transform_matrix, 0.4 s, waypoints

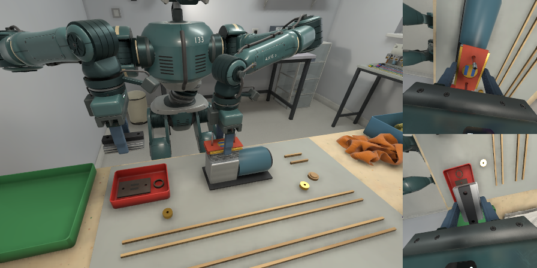R 481 -196 1018, -1 2 -100, 100 -1 -1, 48. L 453 58 947, 0 1 -100, 100 1 0, 57. Base. Camera 869 -106 1279, -81 19 -56, 23 97 0
right matrix: 0.009 1.000 -0.007 0.481 1.000 -0.009 0.021 -0.196 0.021 -0.007 -1.000 1.018; gripper: 0.048
left matrix: -0.006 1.000 -0.001 0.453 1.000 0.006 0.011 0.058 0.011 -0.001 -1.000 0.947; gripper: 0.057
base: 0.000 0.000 0.000

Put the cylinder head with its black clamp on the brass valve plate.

right matrix: 0.009 1.000 -0.006 0.481 1.000 -0.009 0.021 -0.196 0.021 -0.007 -1.000 1.019; gripper: 0.034
left matrix: -0.006 1.000 0.007 0.452 1.000 0.006 0.007 0.058 0.007 0.007 -1.000 0.945; gripper: 0.068
